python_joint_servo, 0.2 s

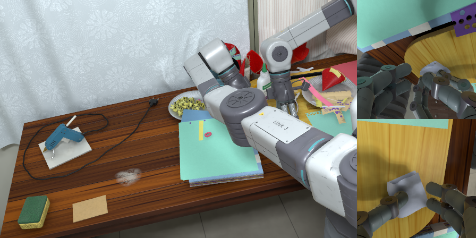R joints 97 61 -107 108 -77 70 85, 423 -194 57, -27 26 -93, -67 64 37, 22, tips 0 -19 145, 12 20 146, -12 20 147. L joints 88 -20 -87 21 -80 108 -38, 499 -152 99, -59 5 -81, 10 -99 -13, 13, tips 0 16 146, 12 -15 146, -12 -15 146. Torso joints 178. Camera 24 723 917, 53 -58 -62, -80 -58 -14
right.servo_j([1.686, 1.066, -1.868, 1.884, -1.341, 1.230, 1.482])
right.gripper.move(0.022)
right.move_thumb(0.000, -0.019, 0.145)
right.move_index(0.012, 0.020, 0.146)
right.move_middle(-0.012, 0.020, 0.147)
left.servo_j([1.532, -0.356, -1.525, 0.369, -1.393, 1.892, -0.659])
left.gripper.move(0.013)
left.move_thumb(0.000, 0.016, 0.146)
left.move_index(0.012, -0.015, 0.146)
left.move_middle(-0.012, -0.015, 0.146)
torso.move(0.178)

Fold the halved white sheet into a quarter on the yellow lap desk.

right.servo_j([1.665, 1.069, -1.858, 1.855, -1.286, 1.236, 1.431])
right.gripper.move(0.029)
right.move_thumb(0.000, -0.025, 0.146)
right.move_index(0.012, 0.021, 0.147)
right.move_middle(-0.012, 0.021, 0.147)
left.servo_j([1.532, -0.357, -1.525, 0.367, -1.393, 1.892, -0.660])
left.gripper.move(0.014)
left.move_thumb(0.000, 0.016, 0.145)
